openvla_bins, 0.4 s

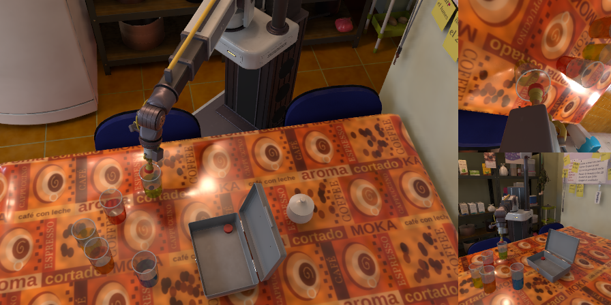R -254 51 1493, -13 80 59, -54 44 -72, 0. Camera 1378, 2 -59 -81

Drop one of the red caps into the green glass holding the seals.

127 147 152 145 133 125 0
